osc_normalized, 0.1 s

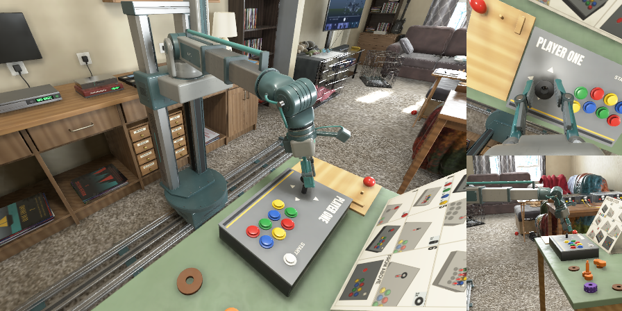R 829 -186 117, 29 14 -95, 42 -91 0, 36. Base. Camera 1004 -672 513, -57 60 -57, 72 69 1

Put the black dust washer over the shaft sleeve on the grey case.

[-0.005, -0.003, -0.038, 0.000, 0.000, 0.000, 0.42, 0.000, 0.000, 0.000]
